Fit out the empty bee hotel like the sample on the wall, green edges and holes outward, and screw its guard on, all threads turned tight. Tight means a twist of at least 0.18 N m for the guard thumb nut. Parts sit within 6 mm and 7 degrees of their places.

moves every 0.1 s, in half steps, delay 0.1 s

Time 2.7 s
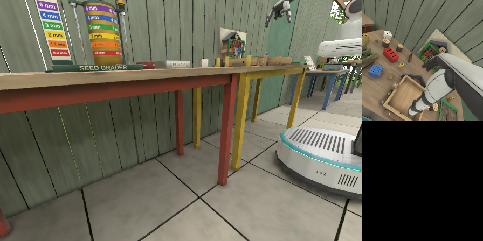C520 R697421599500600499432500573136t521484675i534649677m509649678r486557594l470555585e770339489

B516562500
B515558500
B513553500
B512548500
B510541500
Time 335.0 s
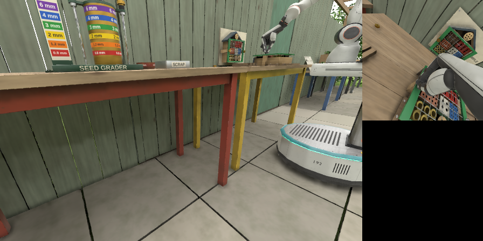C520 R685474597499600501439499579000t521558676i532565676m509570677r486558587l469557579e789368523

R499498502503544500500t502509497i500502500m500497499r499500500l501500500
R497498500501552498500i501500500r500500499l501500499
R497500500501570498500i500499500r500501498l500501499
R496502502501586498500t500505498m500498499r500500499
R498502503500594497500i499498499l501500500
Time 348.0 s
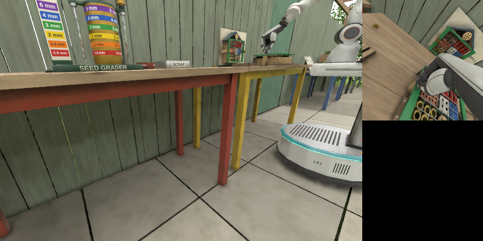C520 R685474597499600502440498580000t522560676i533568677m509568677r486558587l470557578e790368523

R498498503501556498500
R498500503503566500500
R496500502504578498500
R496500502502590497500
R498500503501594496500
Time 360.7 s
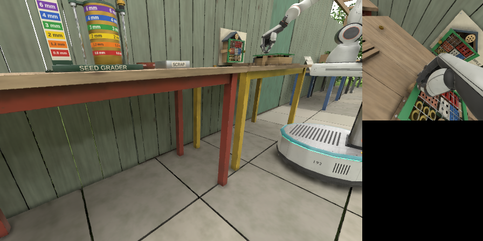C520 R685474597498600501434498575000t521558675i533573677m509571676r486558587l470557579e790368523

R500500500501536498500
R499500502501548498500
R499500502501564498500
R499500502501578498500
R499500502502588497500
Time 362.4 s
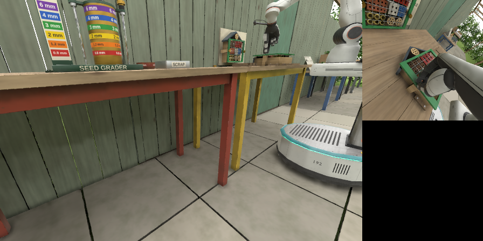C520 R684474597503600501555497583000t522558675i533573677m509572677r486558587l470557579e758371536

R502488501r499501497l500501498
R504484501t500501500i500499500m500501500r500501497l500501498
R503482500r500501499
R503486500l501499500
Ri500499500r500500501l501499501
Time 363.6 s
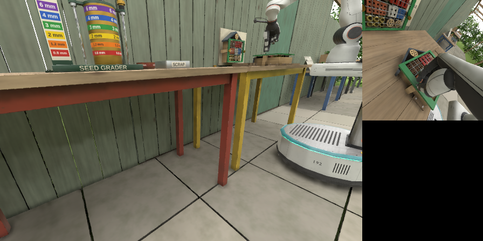C520 R684471597503600501555497583006t522553676i535581679m509579678r486558588l470556580e760370536

Ri499510499r500499504l500500502
Ri499505499l500499502
Rr500501502
hold
Rl501500501
hold
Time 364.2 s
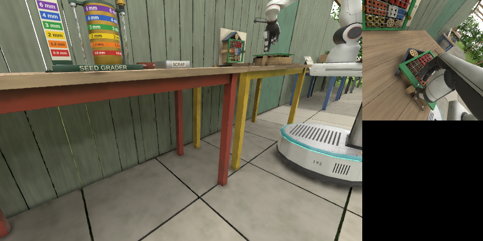C520 R684471597503600501555498583033t522539676i533593678m509594678r486557594l470556584e760370536

hold
R504512501502500501500
R508522503503500502500
R506518502
hold
hold
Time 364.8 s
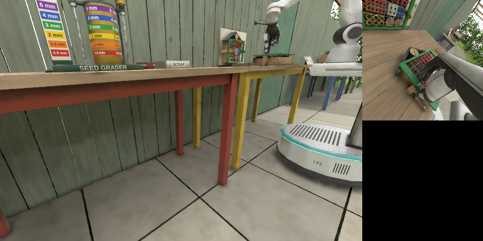C520 R685474598502600502555497583033t522539676i533593678m509594678r486557594l470556584e759370536

hold
R503496502500468500500
R505496503499436502500
R508494503499416502500
R506494502500410503500
R506494502500412503500
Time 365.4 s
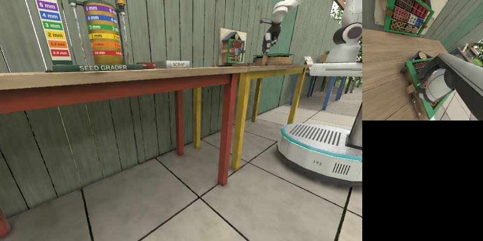C520 R685474599501600502519498598033t522539676i533593678m509594678r486557594l470556584e772368532

R507494500500422503500
R504496501500432503500
R504496501502448504500
R503496502500460503500
R504498501500462503500
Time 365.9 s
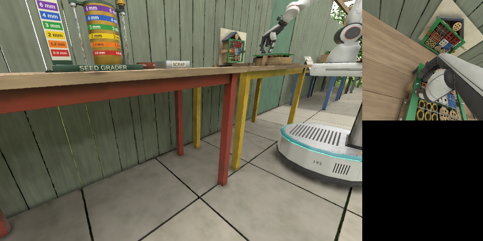C520 R686473599499600502452498588033t522539676i533593678m509594678r486557594l470556584e789368524

R502498501500464503500
R502498501500468503500
R503498502499470502500
R503498502500470500500
R502498501500470500500
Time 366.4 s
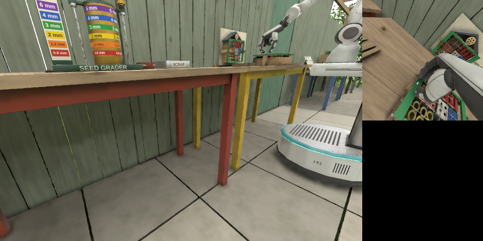C520 R686473599497600501427497568033t522539676i533593678m509594678r486557594l470556584e790369521

R502500501499470502500
R502500501499468502500
R502500501499468502500
R502500501499468502500
R502500501500462500500
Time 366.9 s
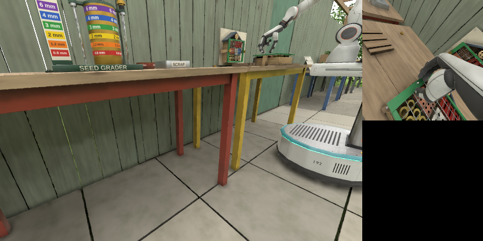C520 R686473599497600501410497543033t522539676i533593678m509594678r486557594l470556584e787368522

R502502501500456500500
R502502501499456502500
R502502501497472500500
hold
hold
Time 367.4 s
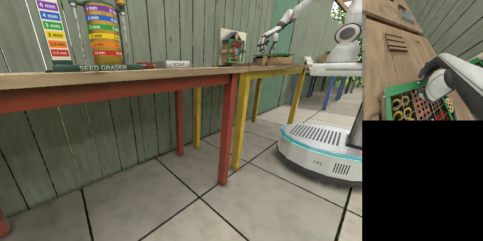C520 R685473599496600499401496510033t522539676i533593678m509594678r486557594l470556584e781368528

hold
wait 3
R500500500
hold
hold
hold
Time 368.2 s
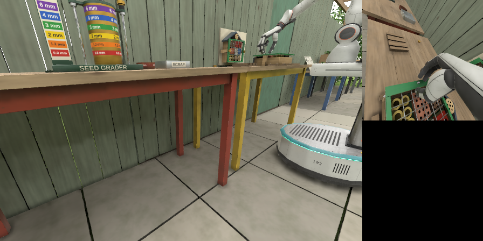C520 R685474599496600499401496510033t522539676i533593678m509594678r486557594l470556584e780368529

Rt500504500i500496500m500495500
hold
R501500498i500496500m500495500
Rt500503500i500496500m500495500
Ri500496500m500495500
Rt499503500i500496500m500495500
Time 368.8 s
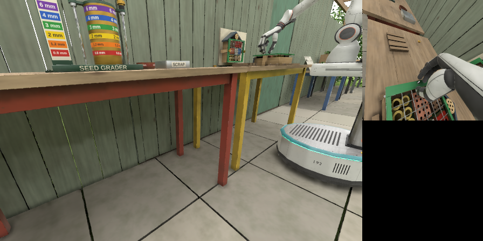C520 R685474599496600499401496510022t522544676i533588678m509587678r486557594l470556584e780368529

Rt499503500i500496500m500495500
Rt500503500i500496500m500495500
Rt500503500i500496500m500495500
Rt500503500i500496500m500495500
Rt500503500i500496500m500495500
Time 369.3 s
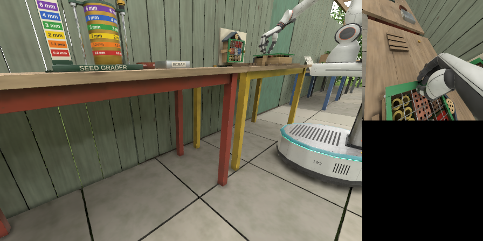C520 R685474599496600499401496510011t521548676i534582678m509579678r486557594l470556584e780368529

Rt500503500i500501500m500495500
Rt500504501i500501500
hold
Rt500504500
Rt500506500
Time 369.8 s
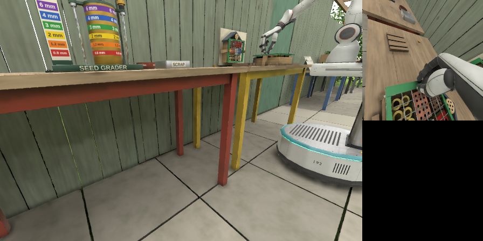C520 R685474599496600499401496510003t522553677i534582678m509573678r486557594l470556584e780368529

R500498500500510500500t500502500i500499500
R500498497500530500500t500506498i499496499m500497499r500500498l500500499
R500498497502544501500t501512496i499492498m499494497r500500496l500500496
R500498497502544501500t502518493i498490496m499490495r500500496l501500496
R500498497502536501500i499492497r500500496l501501496
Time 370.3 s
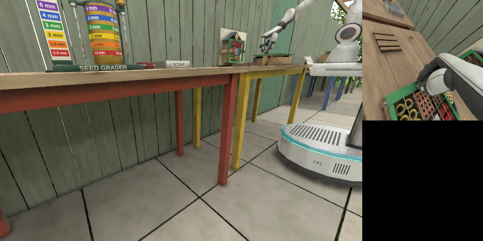C520 R685474599496600499406496533000t522560676i533578677m509572677r486557591l470556582e784368525

R498498499502532501500r500500496l501501496
R498498499501530498500t501513495m499492497r500500496
R497500498501530498500t500508497i499499500m499495498r500501496l500501497
R497500498502530501500t500503499i500502501m500497499r499501496l500501497
R498500499502528501500t500503499r499502498l500500499
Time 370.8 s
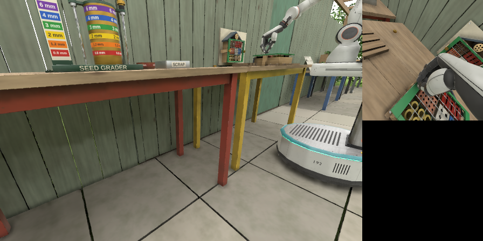C520 R685474598496600500420497560000t521560676i533574676m508571678r486558585l470557577e789368522

R498502499500526500500r499501501l500499502
R498502499501518498500
Rr500500502l501499503
Rr500500502
Rl501500501
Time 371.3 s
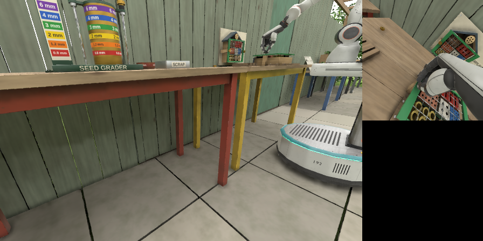C520 R685474598497600501431497572000t522558676i533576677m509571678r486559586l469556578e790369522

R499500502
hold
Rr500500499l500500499
R502494501r500500498l500501498
R502488501r500501496l500501497
R500484500t500502500i500502501m500499500
R500484500m499501500r500500499l501500499
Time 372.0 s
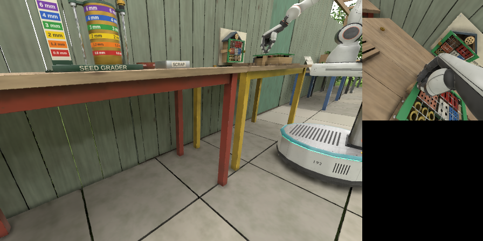C520 R685473598497600502430496572000t522559676i533576677m509571678r486559585l469557577e791369522

R502488501t500501499r500500501l501500501
Ri500499500
Rt499501500i500499500r500500502l501500502
Rt499501500
Ri500501500r500499501l501499501
Rt499497500i501504500m501504500r500499502l501499502
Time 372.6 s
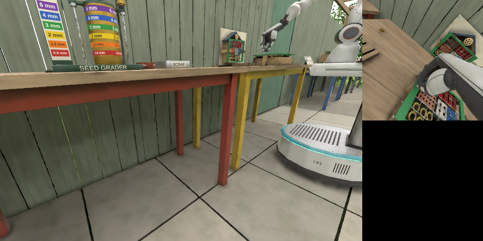C520 R685470598497600502430497572000t522559676i533577678m508572678r486559586l470557578e791369521

Rt499488501i501510501m501512501r500498504l501498503
Rt499482501i500514500m501518500r500499507l500499506
Rt500484500i500512500m500517500r500498504
Rr500500503
Rt500496500
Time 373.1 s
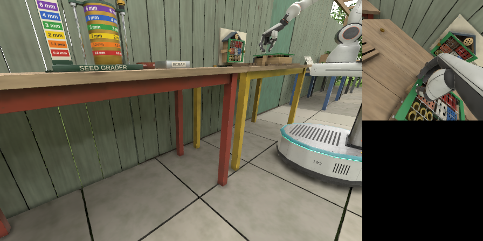C520 R685470598497600502430497572029t521541677i534592678m509591678r486556593l470555584e791369521

hold
hold
hold
R500512493
R500522486
R501518488
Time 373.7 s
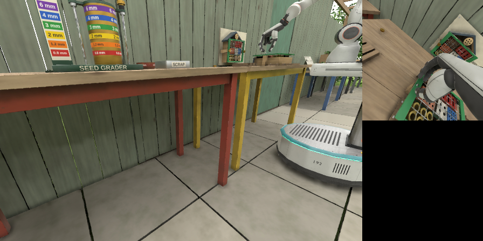C520 R684471597497600501430497572033t521539677i534593678m509594678r486557593l470556585e791369521

hold
R502500501
hold
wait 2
R500498507
R501498513500500497500
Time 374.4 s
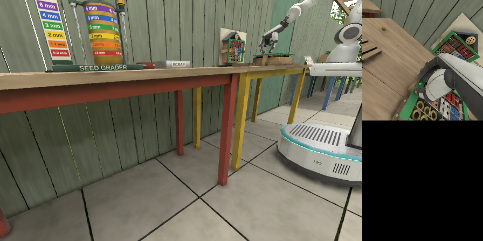C520 R684474596497600502430497572033t521539677i534593678m509594678r486557593l470556585e791369522

R500498510
hold
hold
hold
R501500498500488500500
R503500500500476500500
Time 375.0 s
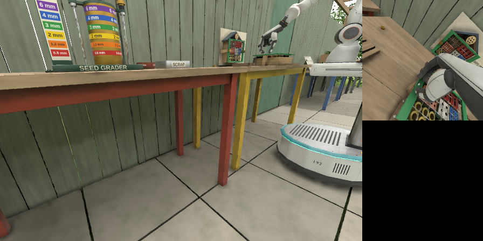C520 R684474598498600501430498572033t521539677i534593678m509594678r486557593l470556585e790368523

R503498500500470500500
R503498500499470502500
R503498500499470502500
R503498500499468502500
R503498500500466500500
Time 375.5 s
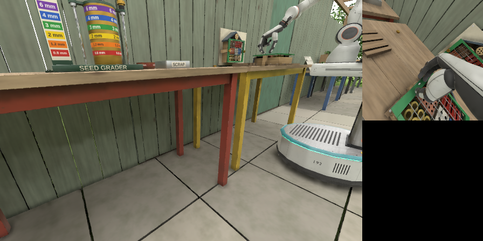C520 R684474597498600501414498551033t521539677i534593678m509594678r486557593l470556585e788368522

R503500500500466500500
R503500500499466502500
R503498500499458502500
R503498500500450500500
R502498501500444500500
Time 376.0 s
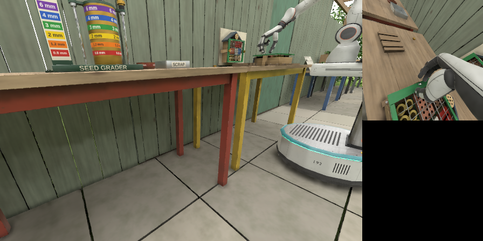C520 R685473597497600500402497519033t521539677i534593678m509594678r486557593l470556585e783368526

R502500501498440499500
R502500501498428499500
R503502502498416499500
R503502502498406499500
R502502504497400498500
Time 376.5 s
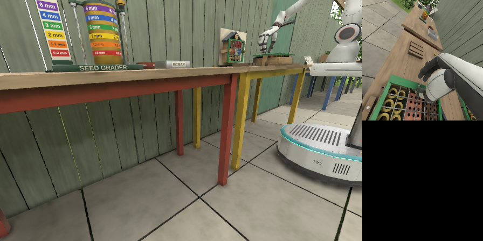C520 R684472597496600500410496456033t521539677i534593678m509594678r486557593l470556585e771369541

R500504503498402496500
R500506503498412496500
R502504501498444496500
R503502500499478494500
R504500498
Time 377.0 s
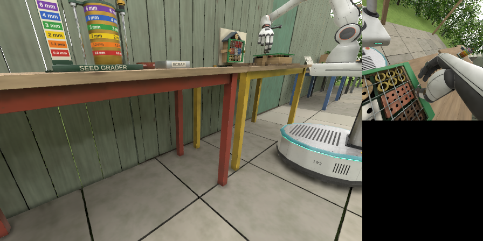C520 R684473597496600497465495406033t521539677i534593678m509594678r486557593l470556585e755376558

R503500500500500497500
Rt500503500i500499500m500498500
Rt500507500i500495500m500495500
R503498500m500495500
Rt500505500i500495500m500495500
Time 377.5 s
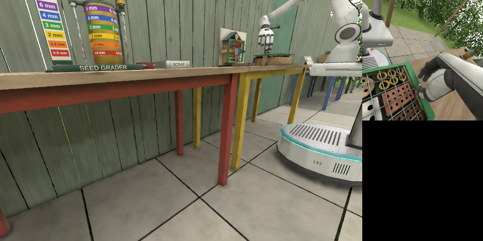C520 R684473597498600496469496405029t521542677i534592678m509592678r486557593l470556585e754377559

Rt500505500i500495500m500495500
R503498500t500504500i500495500m500495500
Rt500505500i500495500m500495500
Rt500505500i500495500m500495500
Rt500505500i500495500m500495500
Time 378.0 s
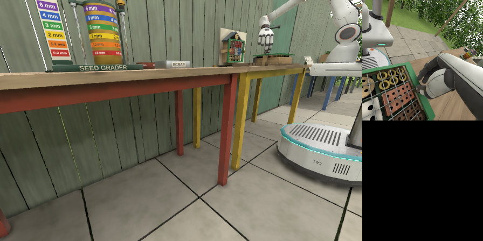C520 R684473597498600496469496405012t522550677i534584678m509583678r486557593l470556585e754377559

Rt500505500i500495500m500495500
Rt500505500i500495500m500495500
Rt499500500i500494500m500495500
R501498498500502500500t500504498i499499499m500499499
R502500501500530500500t500510496i499498498m500498498r500501497l500500497
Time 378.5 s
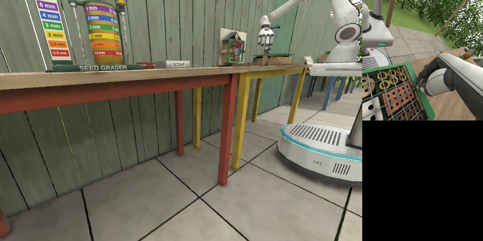C520 R684473597498600496469496405000t522554677i534576678m509576678r486557593l470556585e754377559

R502500501500568500500t501517494i498496497m499496496r500500496l501500496
R503498500502590501500t501518494i499494498m499494497r500500496l501501496
R503496500502592501500r500500496l501501496
R501496498500562503500r500500496l501501496
Rt501511496i499496498m501500500r500501496
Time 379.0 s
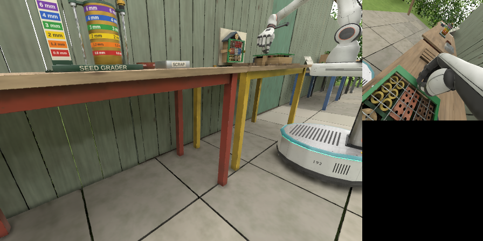C520 R684474598499600497422497437000t522560675i533574677m508570674r486557589l470556580e765371549

Rt500505498i499498499m501502501r499501496l500501497
R498500499502500501500t500501500i499500500m500504502
Rm500503502r499501500l500500501
Ri500499500r500501502
Rr500500503l501499503
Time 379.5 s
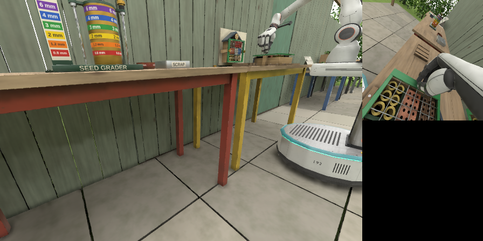C520 R684473598498600497415497447000t522559676i533575677m509572676r486558584l470558576e768370546

Rt500503499
Rr500501500l501500500
R501494498r500501498l500501499
R501488498r500501497l500501498
R500484500t500502499l500501498
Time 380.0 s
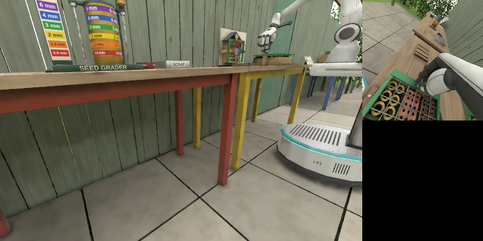C520 R684473598498600498415497447000t522559676i533575677m509574677r486559586l470557578e768370546

R502482501t500501500i500500501m500501500
R503488500i500500501r499500500l501500500
Rt499500500i500500499r500500501l501499501
Rt499501500i500499499r500500502l501499502
Rm500500501r500500502
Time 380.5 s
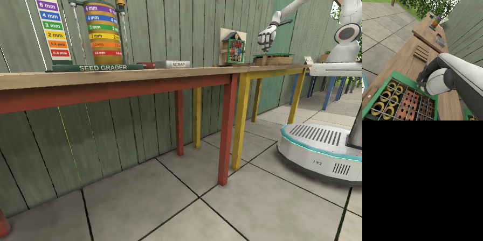C520 R684470598497600498415497447000t522559676i533575678m509575677r486559584l470558577e769370545

hold
Rt500500499r500500501l500499501
Rt500500499
Rt500497500i500502500m500503500r500499502l501499502
Rt500490501i501510501m500510500r500500503l501500502
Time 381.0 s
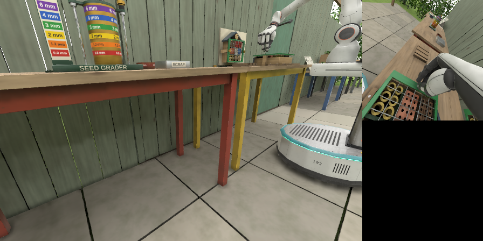C520 R684470598497600498415497447000t522559675i534575678m509575678r486558587l469556579e769370545

Rt500483501i500515500m500517500r500499506l501499505
Rt500483500i500515500m500516500r500498504
Rt500489500i500510500r500500503
Rr500500502l500500501
hold
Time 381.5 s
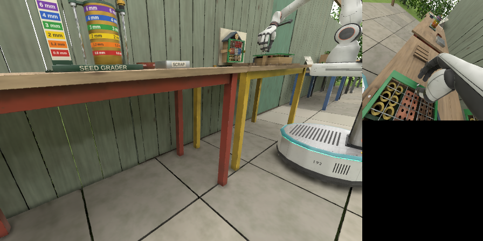C520 R684470598497600498415497447032t522540676i534593678m509594677r486557593l470555584e769370545

hold
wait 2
R500512507
R496522512499498502500
R499518509
hold
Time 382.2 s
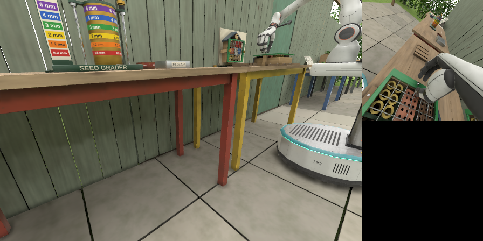C520 R684473600497600497416496446033t522539676i534593678m509594677r486557594l470555584e767370547

hold
hold
hold
hold
R503498492
R504498488500502503500
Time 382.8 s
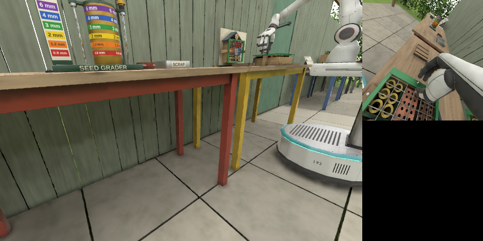C520 R684473600497600497416496446033t522539676i534593678m509594677r486557594l470555584e767371547

R503498490
hold
hold
hold
R500500507498500499500
R500500514500498497500
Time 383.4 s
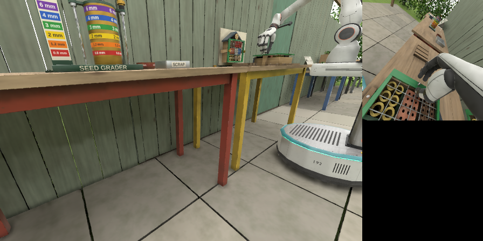C520 R684473598496600497415495447033t522539676i534593678m509594677r486557594l470555584e768370546

hold
hold
hold
hold
hold
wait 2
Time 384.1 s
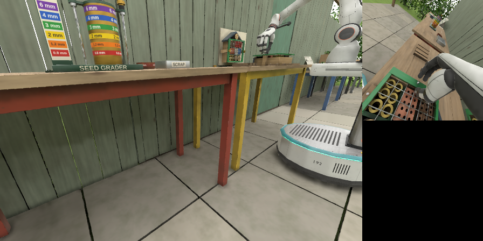C520 R684473600497600497416496446033t522539676i534593678m509594677r486557594l470555584e767371548

R500496500
hold
R501498498
hold
R503500495
R506500487499502502500
R506500487
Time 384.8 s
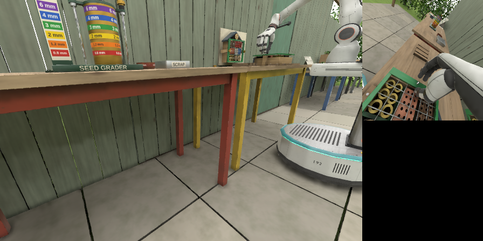C520 R684473600497600497416496446033t522539676i534593678m509594677r486557594l470555584e767371547

R505500493
R501498498
hold
hold
R503498500500476500500
R503496500502450501500
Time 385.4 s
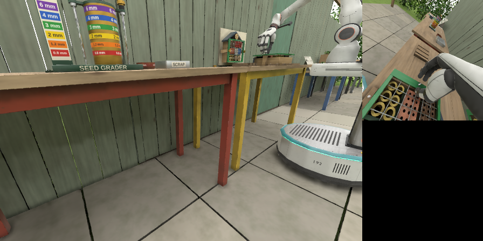C520 R684473598496600496415495447033t522539676i534593678m509594677r486557594l470555584e768370546

R502498501500434500500
R502498501500428497500
R502500501500430497500
R500502500498442499500
R500502500498466499500
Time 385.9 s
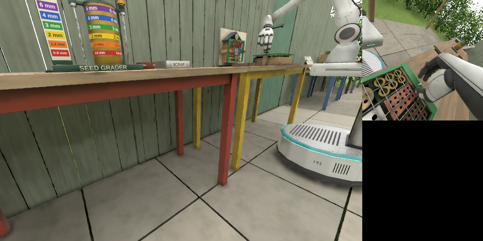C520 R684473598497600497458496409033t522539676i534593678m509594677r486557594l470555584e757376558

hold
hold
hold
Rt500502500i500497500m500498500
Rt500504500i500495500m500496500
